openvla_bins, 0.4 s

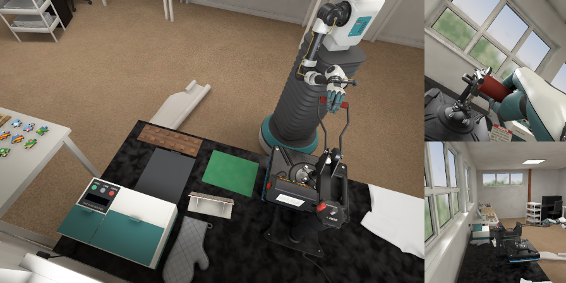R 574 -146 1045, -25 96 11, -16 7 -98, 0, tips 17 47 121, 20 55 127, 6 46 123, -11 44 119, -27 88 110. Base. Camera 1124, 4 -56 -83

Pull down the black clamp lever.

128 128 128 128 128 128 0 128 128 128 128 128 128 128 128 128 128 128 128 128 128 128 128 128 128
